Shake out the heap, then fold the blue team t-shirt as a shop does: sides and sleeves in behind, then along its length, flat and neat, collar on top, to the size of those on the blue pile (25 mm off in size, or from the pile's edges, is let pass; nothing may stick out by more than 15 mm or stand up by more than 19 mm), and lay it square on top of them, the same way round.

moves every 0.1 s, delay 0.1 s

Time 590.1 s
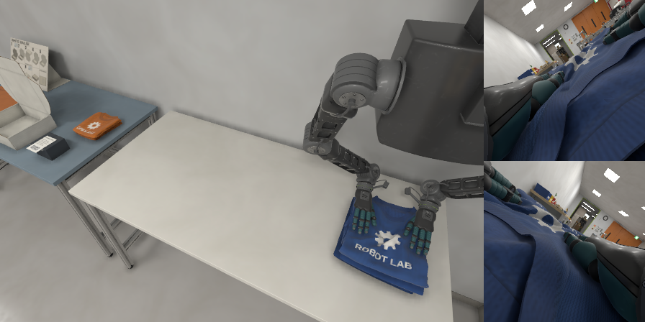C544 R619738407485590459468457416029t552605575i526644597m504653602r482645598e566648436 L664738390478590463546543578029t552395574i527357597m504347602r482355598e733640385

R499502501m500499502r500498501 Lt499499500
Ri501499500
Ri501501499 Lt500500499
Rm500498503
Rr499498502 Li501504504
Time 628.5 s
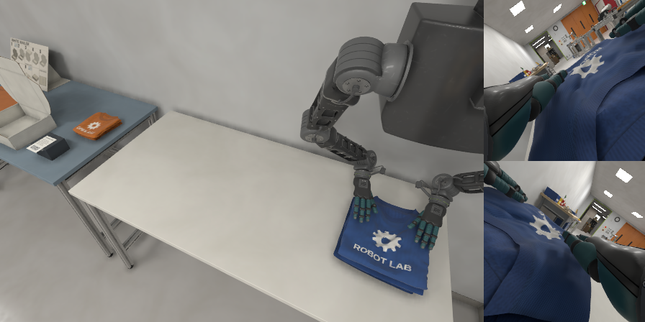C544 R620729419490592463476462411029t556604574i527643597m504653602r482645597e565637441 L669729393477592469555538574030t557397575i527357597m505347602r482355597e737628383

R510500519501497500500 L508500518500503500500t499499500
R507502515500497500500 L506502514500503500500t501500500
R507504511 L505504512
R503507507501499500500 L503507506500501499500t501500500
R502509503 L501510503500501499500t502500500
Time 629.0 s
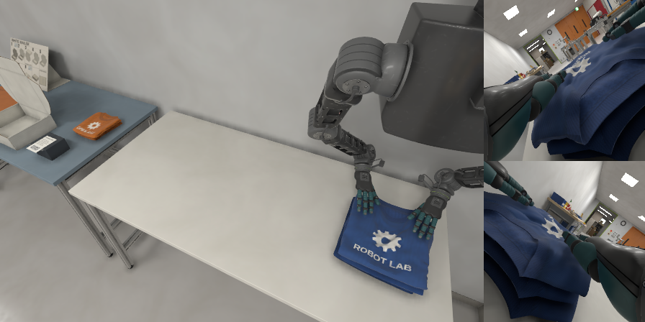C544 R625730427492592463480462410029t556604574i527643597m504653602r482645597e571636442 L673730401476593471558538572029t555396575i527357597m505347602r482355597e736628385

R500512501 L500512501t499500500
R501513500 L500512500t499500500
R501513500 L500513500
R500513500 L500513500
R500509500 L500509500
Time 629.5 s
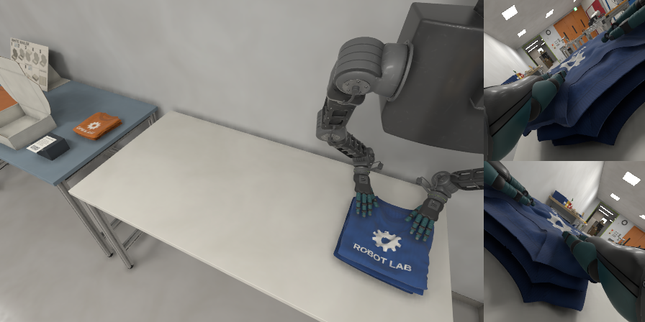C544 R625736427492593463481463409030t556604574i527644597m504653602r482645597e579637439 L673736402476593471559538571030t555396575i527356596m504346600r482354597e731631387

L501505500501500500500
Lm500503504r501502502
R499502500501499500500i500499501r501498503 L500502500i500501502m500504505r501503503
Rm500498503 Lm500505506
Ri500498502m500497503r501497504 Lm500505506r500503504
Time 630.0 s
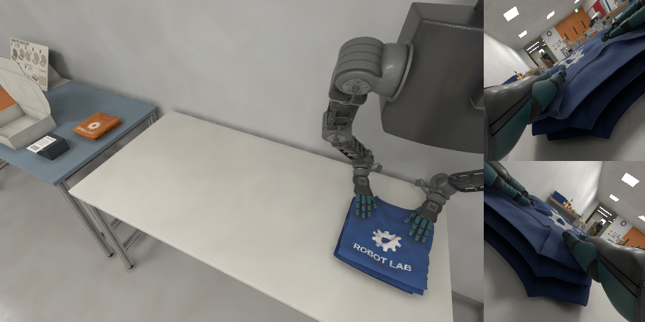C544 R625737428492592462481461410031t556604574i527644596m504655600r482647595e581637439 L673737402475592470559539571032t555396575i526355596m504344599r483354596e730632387

Li501502502m500505507r500503504
Rr501496504 Li501501501m500506507r500504504
Rm501497503 Li501502501
hold
Lm500506506
